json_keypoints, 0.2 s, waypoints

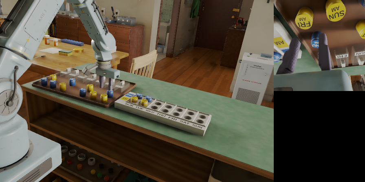R 553 0 72, 0 0 -100, 2 100 0, 37. Base. Camera -247 -546 469, 83 39 -39, 45 -89 8
{"arm": {"points": [552.9, 0.0, 192.4, 552.2, -28.8, 72.5, 553.6, 28.2, 72.3]}, "base": [0.0, 0.0, 0.000]}

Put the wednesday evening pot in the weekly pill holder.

{"arm": {"points": [547.9, 53.4, 191.5, 547.2, 24.9, 71.5, 548.6, 81.9, 71.5]}}
